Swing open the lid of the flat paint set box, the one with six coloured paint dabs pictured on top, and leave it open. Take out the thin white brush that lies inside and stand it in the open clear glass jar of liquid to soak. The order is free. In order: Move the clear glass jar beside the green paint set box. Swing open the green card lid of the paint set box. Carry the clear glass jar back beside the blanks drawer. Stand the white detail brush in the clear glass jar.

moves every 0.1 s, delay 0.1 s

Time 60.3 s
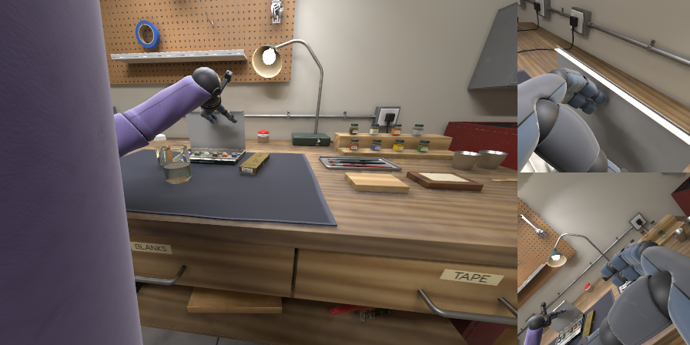C521 R575467248418508557558503582083t517489604i526592607m507592607e588519154 L468513418543566562582500443082t517511604i526408607m507408607e425516326 E552521

L503505529498502502500
L503508528498502502500
L503512525497502502500
L503514522497502502500
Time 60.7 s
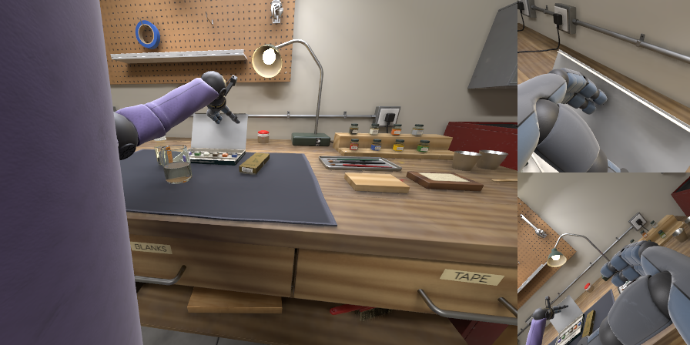C521 R575467248418508557558503582083t517489604i526592607m507592607e588519154 L470517433543571557580500440082t517511604i526408607m507408607e434511330 E552521

L502515518498502501500
L501514515498502501500
L501513512498502502500
L501510507
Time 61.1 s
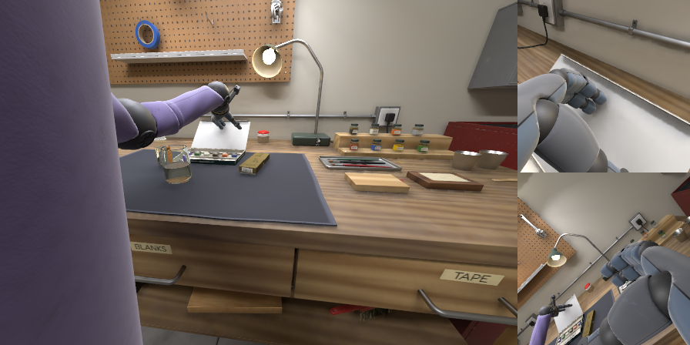C521 R575467248418508557558503582083t517489604i526592607m507592607e588519154 L471523440543573553578500437082t517511604i526408607m507408607e441506333 E552521

L499499498
L498487490500500500500
L498487490
hold
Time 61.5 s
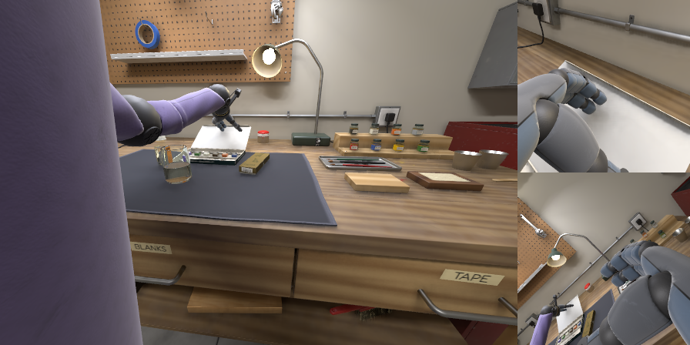C521 R575467248418508557558503582083t517489604i526592607m507592607e588519154 L471522439542574552578500437082t517511604i526408607m507408607e439507332 E552521

hold
hold
hold
hold
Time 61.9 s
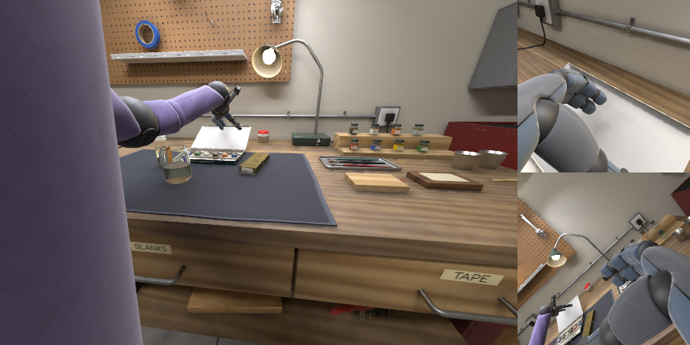C521 R575467248418508557558503582083t517489604i526592607m507592607e588519154 L471522438542574552578500437082t517511604i526408607m507408607e440507332 E552521

hold
hold
hold
hold
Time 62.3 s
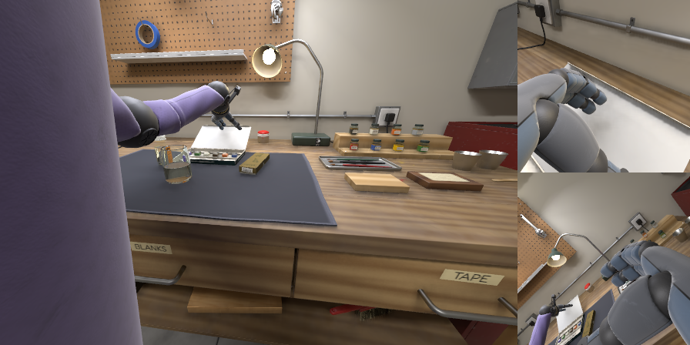C521 R575467248418508557558503582083t517489604i526592607m507592607e588519154 L471522438542574552578500437082t517511604i526408607m507408607e440507332 E552521

hold
hold
hold
hold
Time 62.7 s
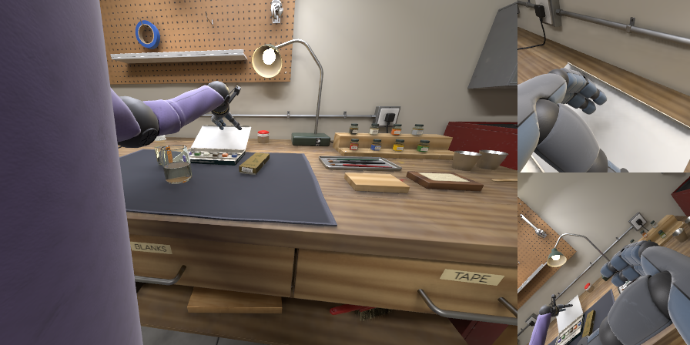C521 R575467248418508557558503582083t517489604i526592607m507592607e588519154 L471522438542574552578500437082t517511604i526408607m507408607e440507332 E552521

hold
hold
hold
hold
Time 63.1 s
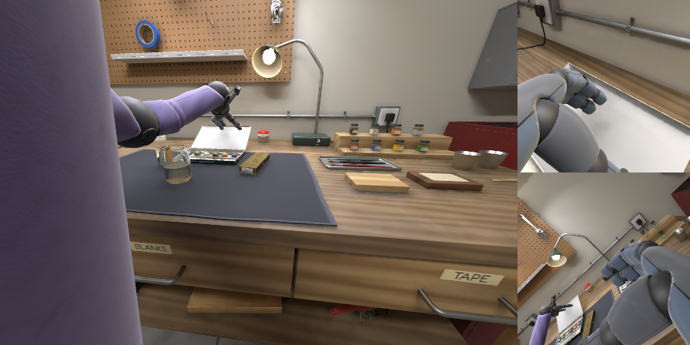C521 R575467248418508557558503582083t517489604i526592607m507592607e588519154 L471522438542574552578500437082t517511604i526408607m507408607e440507332 E552521

hold
hold
hold
hold
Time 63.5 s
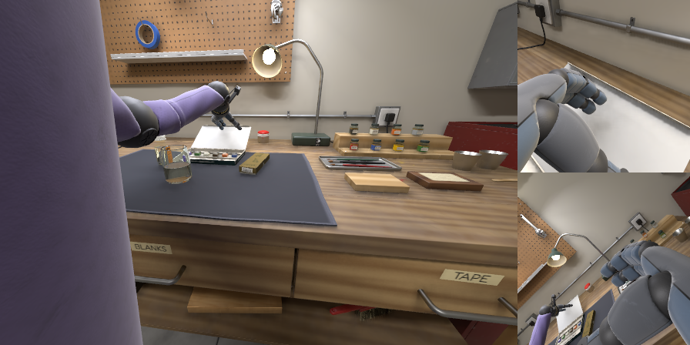C521 R575467248418508557558503582083t517489604i526592607m507592607e588519154 L471522438542574552578500437082t517511604i526408607m507408607e440507332 E552521

hold
hold
hold
hold
